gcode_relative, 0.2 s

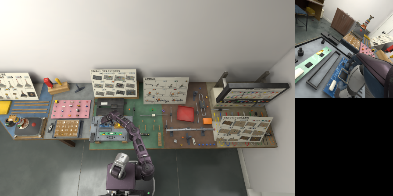R 496 204 836, -13 -1 -99, -1 100 -1, 27, tips 13 11 90, 14 64 91, 5 37 59, -8 34 52, -18 33 48. Base. Camera -23 -147 2472, 43 -2 -90, -1 -100 1

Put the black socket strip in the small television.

G91 G1 X-0.3 Y0.2 Z9.2 A0.0 B0.0 C0.0 S11.9
M100 (thumb) 1.5 10.4 -1.3
M100 (index) 2.2 -9.4 -3.4
M100 (middle) 0.0 -0.9 -4.0
M100 (ring) 0.0 0.8 -3.6
M100 (little) -0.3 0.2 -2.6
